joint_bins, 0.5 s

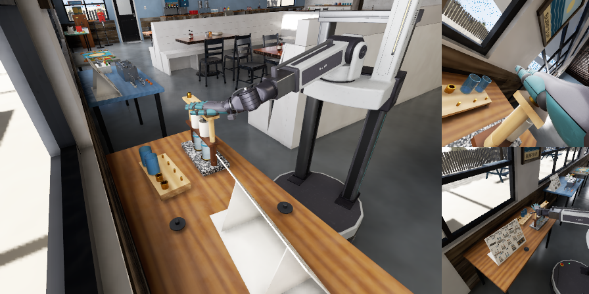R joints 12 79 78 -67 -57 86, 666 -286 240, 16 -45 -88, 30 -83 47, 26, tips 55 104 75, 27 140 92, 4 150 97, -18 142 92, -40 120 81. Torso joints 707. Base. Camera 1251 397 683, -60 -60 -53, -69 72 -4

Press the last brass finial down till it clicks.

128 129 131 131 128 125 72 128 128 128 128 128 128 128 128 128 128 128 128 128 128 128 127 128 128 128
